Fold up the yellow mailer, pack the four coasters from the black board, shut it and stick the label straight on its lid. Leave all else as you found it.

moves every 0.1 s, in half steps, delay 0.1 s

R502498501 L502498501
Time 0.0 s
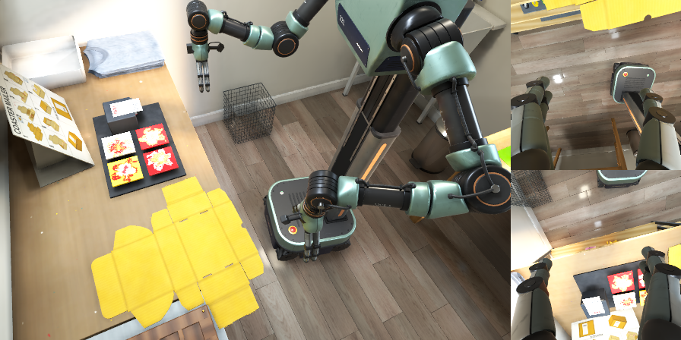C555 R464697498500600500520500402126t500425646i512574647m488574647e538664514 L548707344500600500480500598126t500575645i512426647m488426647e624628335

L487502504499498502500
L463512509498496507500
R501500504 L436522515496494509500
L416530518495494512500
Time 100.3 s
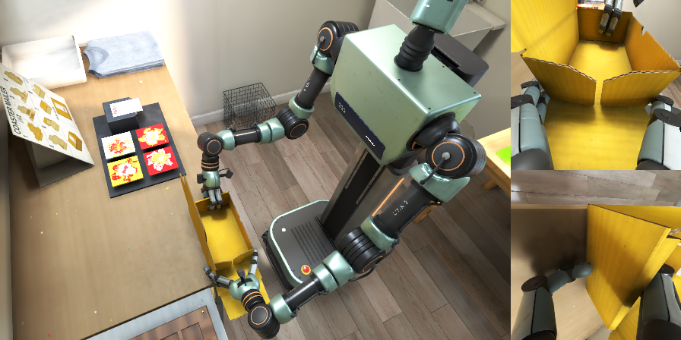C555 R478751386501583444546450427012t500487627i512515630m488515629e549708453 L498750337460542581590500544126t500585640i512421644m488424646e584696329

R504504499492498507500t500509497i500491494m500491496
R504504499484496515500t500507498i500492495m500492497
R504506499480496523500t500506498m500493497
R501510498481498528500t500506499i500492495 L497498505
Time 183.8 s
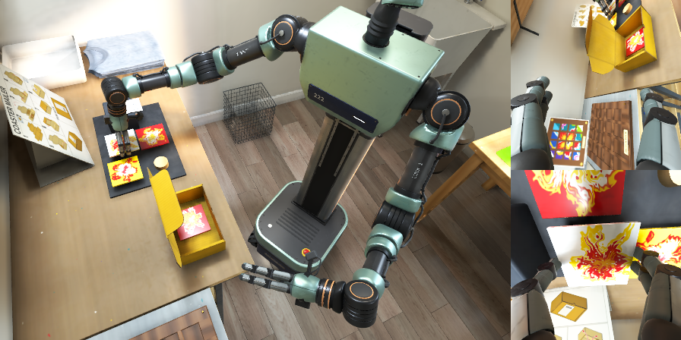C555 R398735444486599493542499409102t500440646i512559647m488559648e474678488 L515690310413534536544586525126t500575645i512426647m488426646e611695350

R608466462494494500500
R618468455494494500500
R623472450494496502500
R621476442495498504500
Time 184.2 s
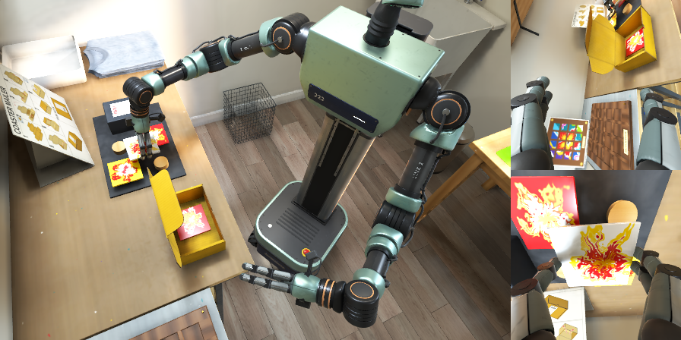C555 R418730436485598489544497410102t500440646i512559647m488559648e479676503 L515690310413534536544586525126t500575645i512426647m488426646e611695350

R620478432495498504500
R611482424497498503500
R602484414497498503500
R590488407497500503500
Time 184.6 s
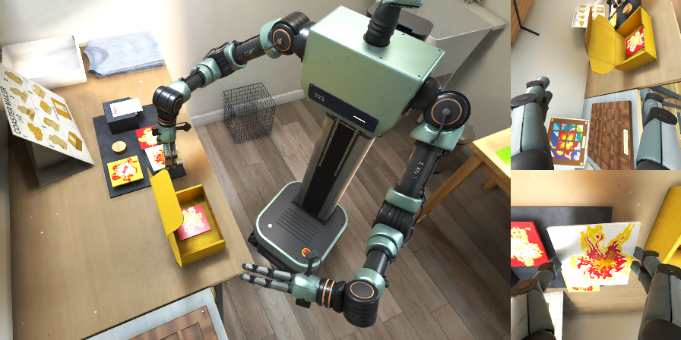C555 R441726421482597487546496411102t500440646i512559647m488559648e487689497 L515690310413534535544586525126t500575645i512426647m488426646e611695350

R578490402499502502500
R566494397
R558496393502502499500
R550500394506504498500
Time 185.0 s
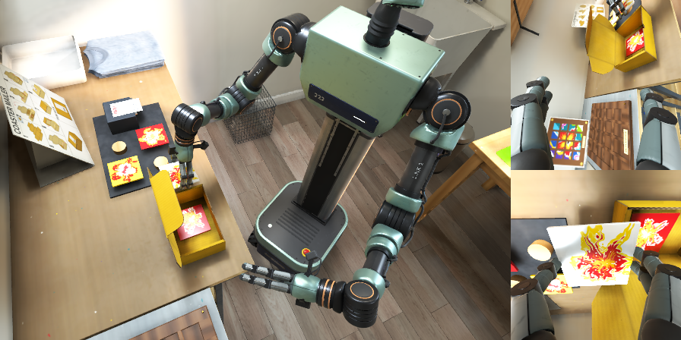C555 R454726400481597487545496411102t500440646i512559647m488559648e505705467 L515690309413534535544586525126t500575645i512426647m488426646e611695350

R542502396505506496500
R535502406505506496500
R528504419505504496500
R522504433505504496500
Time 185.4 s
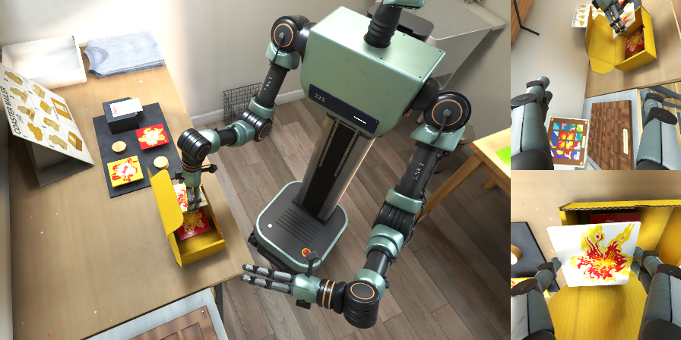C555 R461727380483598492541499409102t500440646i512559647m488559648e516703441 L516690309413534535544586525126t500575645i512426647m488426646e611695350

R518504447503504495500
R512500469501504498500
hold
R501498502500500500500
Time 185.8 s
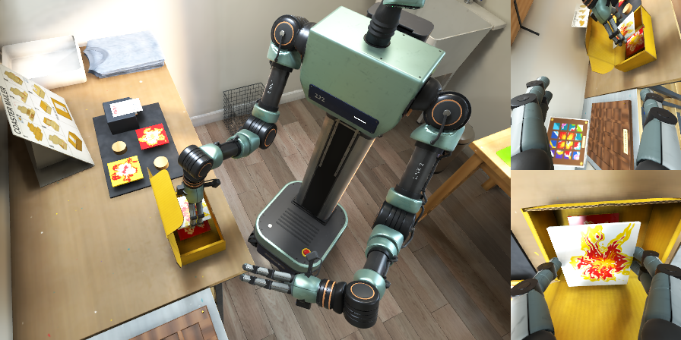C555 R464727372485599494539500408102t500440646i512559647m488559648e518700433 L516690309413534536544586525126t500575645i512426647m488426646e611695350

hold
hold
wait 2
R501498504
R499498504
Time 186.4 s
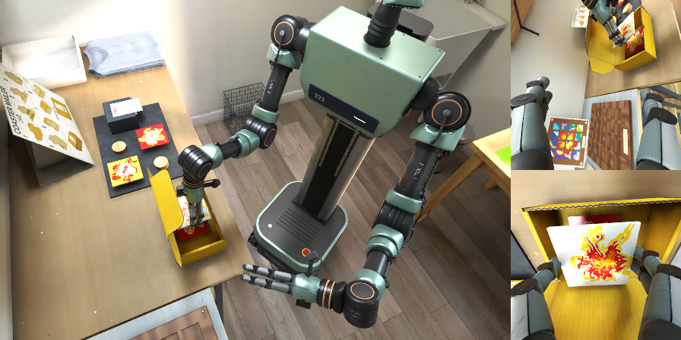C555 R464728373485599494539500408102t500440646i512559647m488559648e518700434 L516690309413534536544586525126t500575645i512426647m488426646e611695350

hold
hold
R501498502
hold
R501518502
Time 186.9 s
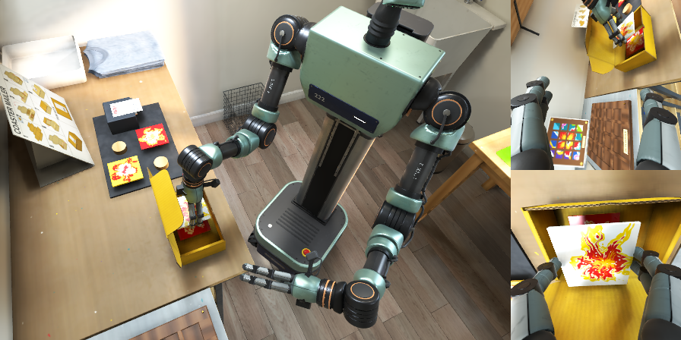C555 R463728373485599494539500408102t500440646i512559647m488559648e518700434 L516690309413534536544586525126t500575645i512426647m488426646e611695350

R502558501
R503584503
R501578504
R501558502
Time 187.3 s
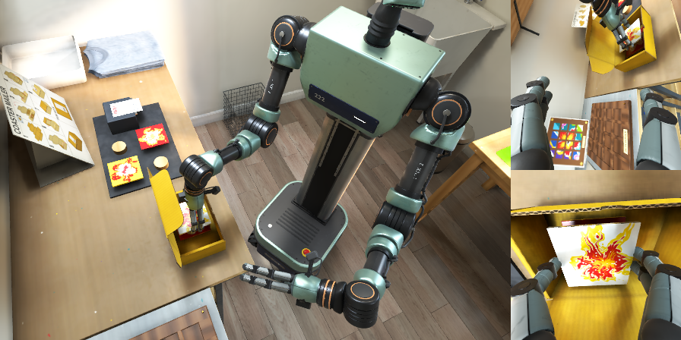C555 R463742373486599495539501408102t500440646i512559647m488559648e520703437 L516690309413534535544586525126t500575645i512426647m488426646e611695350

R501540502
R503524503
R503510503
Rt500520501i500485501m500486501
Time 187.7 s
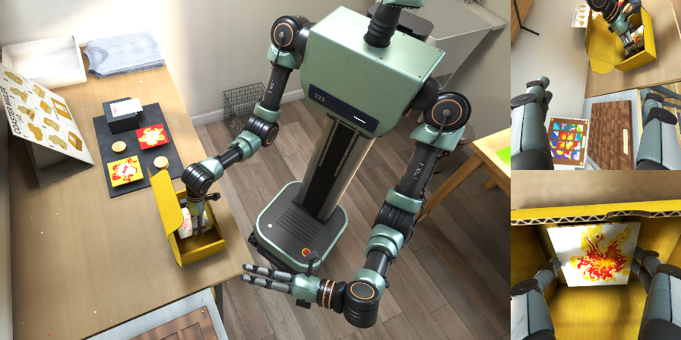C555 R464748373485599494539500408102t500440646i512559647m488559648e520703439 L516690309413534536544586525126t500575645i512426647m488426646e611695350

Rt500517501i500488501m500489501
R501498502t500509501i500493501m500494501
Rt500501500i500499500m500499500
Rt500499500i500501500m500501500
Rt500498500i500502500m500502500
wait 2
Rt500499500i500499500m500499500
Rt500498500i500500501m500499500
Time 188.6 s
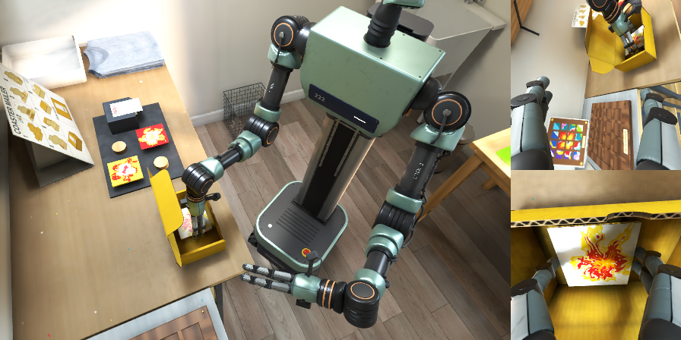C555 R464748373485599494539500408111t500435646i512563647m488562647e520703439 L516690309413534536544586525126t500575645i512426647m488426646e611695350

Ri500501500m500500499
Rm500501500
hold
R501490502t500498500i500503500m500503500
R500470500m500503500
R500450500501498502500
R498434501502496508500
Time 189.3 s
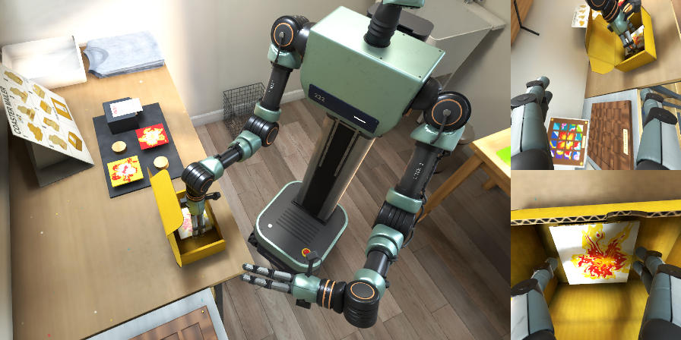C555 R463743373485599494540501408116t500433646i512566647m488565647e520703438 L516690309413534536544586525126t500575645i512426647m488426646e611695350

R490426515503490512500t500499500i500501500
R475422543503486512500m500501500
R458430577503486510500
R449450603499488504500
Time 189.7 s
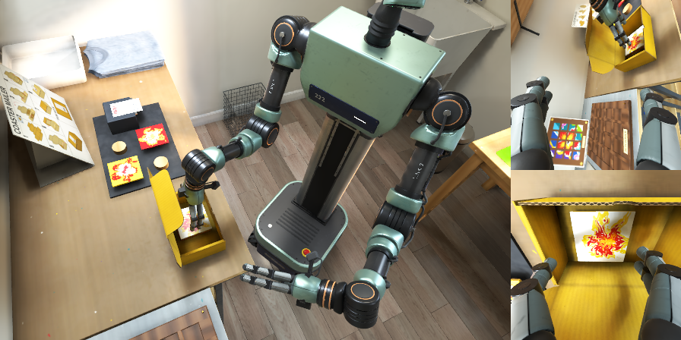C555 R460730378478597494546505411118t500432646i512567647m488566647e517703441 L516690309413534536544587525126t500575645i512426647m488426646e611695350

R441470619496490501500
R436486623496490499500
R432494616495494497500
R423498608494496495500
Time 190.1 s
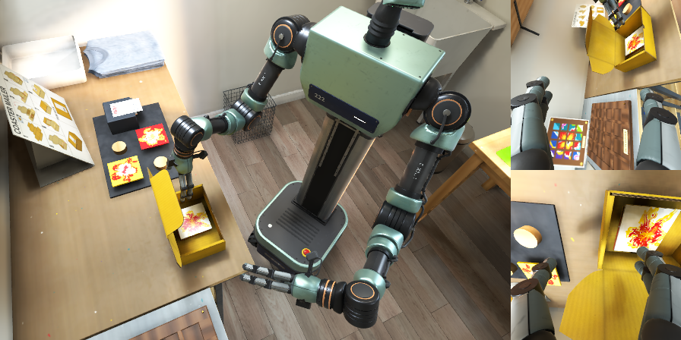C555 R446724404478597490553503415118t500432646i512567647m488567647e498702470 L515690310413534536544586525126t500575645i512426647m488426646e611695350

R412502599496498493500
R396506580498502492500
R387506556498506492500
R385506527498510494500
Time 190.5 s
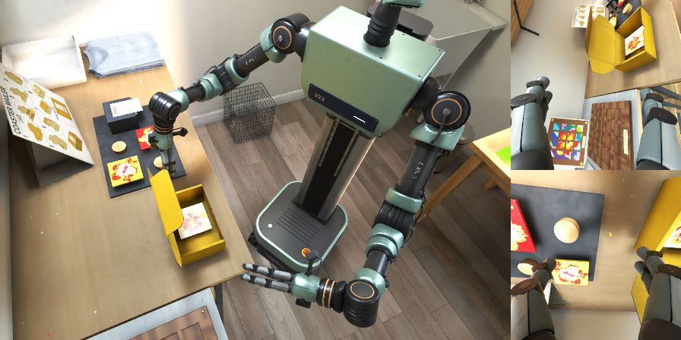C555 R425726421483598488552499414118t500432646i512567647m488567647e482687489 L515690310413534535544586525126t500575645i512426647m488426646e611695350

R392506507501514496500
R407506490505514496500
R425504485506512498500
R441504484506510498500
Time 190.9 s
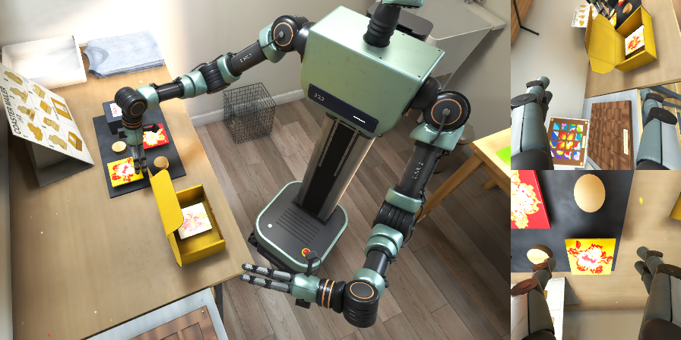C555 R406727421486599491544498410118t500432646i512567647m488567647e475683474 L515690309413534535544586525126t500575645i512426647m488426646e611695350

R459502487504508501500
R481500491
hold
hold
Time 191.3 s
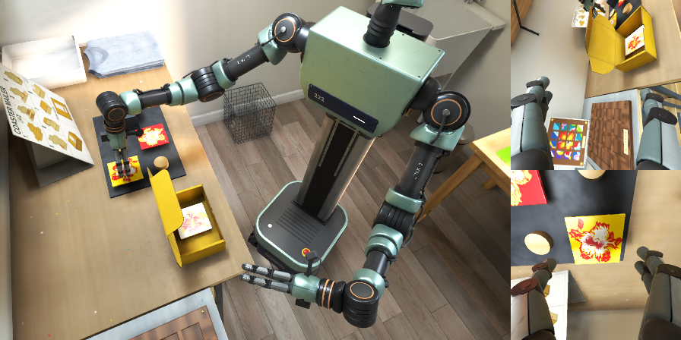C555 R398728419486599493540500408118t500432646i512567647m488567647e473680466 L515690309413534535544586525126t500575645i512426647m488426646e611695350

R504496501
R502510499
R502542499
R501564498
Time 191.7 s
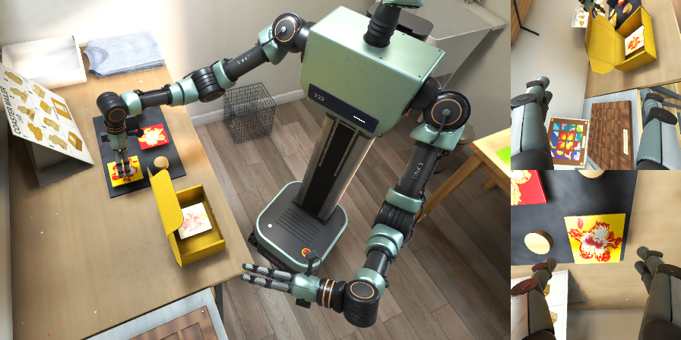C555 R398730419485599494540500408118t500432646i512567647m488567647e474681465 L515690310413534535544586525126t500575645i512426647m488426646e611695350

R502560499
R502544499
R502532501
R502524501
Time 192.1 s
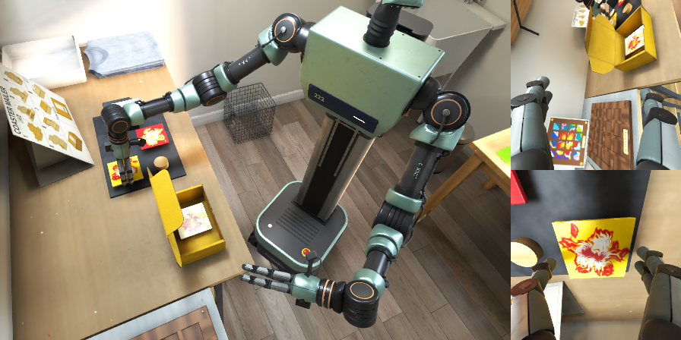C555 R398743419486599494540500408118t500432646i512567647m488567647e475682463 L515690309413534535544586525126t500575645i512426647m488426646e611695350

hold
hold
R502496501t500502500i500499500m500498500
Rt500503500m500499500
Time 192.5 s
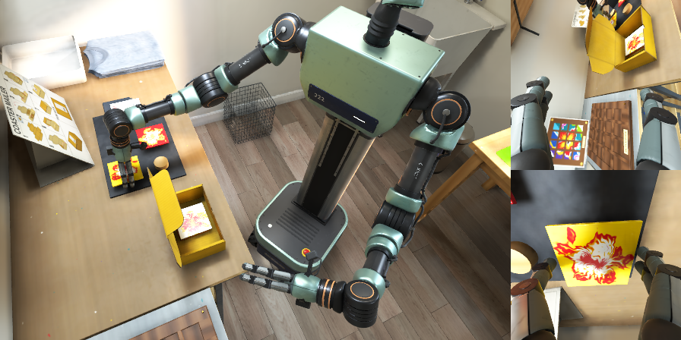C555 R398744419485599494540500408113t500435646i512565647m488565647e476683463 L515690309413534535544586525126t500575645i512426647m488426646e611695350

Rt500501500
Rt500502500i500499500m500499500
Rt500500499
Rt500501500
Rt500509502i500493501m500493501
Rt500501500i500500499m500501499
Rt500506501i500496501m500496501
Rt500509501i500495501m500494501
Rt500511501i500492501m500492501
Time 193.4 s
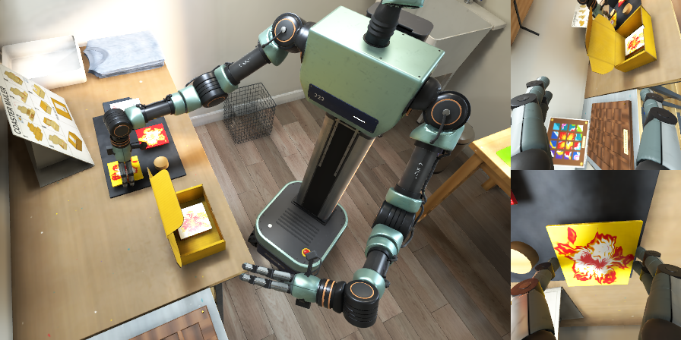C555 R398744419485599494540500408105t500439647i512562648m488561647e476683463 L515690310413534535544586525126t500575645i512426647m488426646e611695350

Rt500517501i500488501m500487501
Rt500518501i500486502m500486502
Rt500521501i500484502m500484502
Rt500522500i500482501m500481501
Rt500523500
hold
Rt500524500m500482501
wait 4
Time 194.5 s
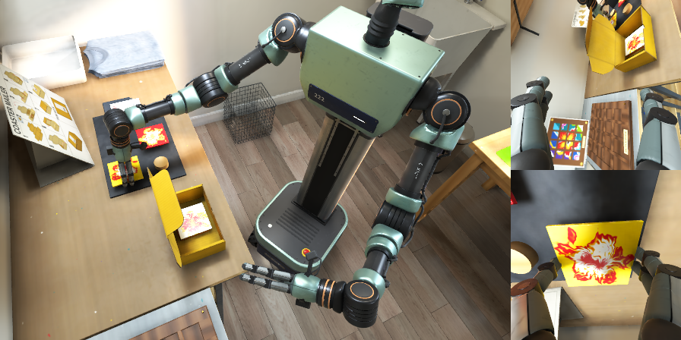C555 R398745419485599494540500408102t500441646i512560647m488560647e476683463 L515690309413534535544586525126t500575645i512426647m488426646e611695350

R504496501
hold
R504494501
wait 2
R502478501
R509462502
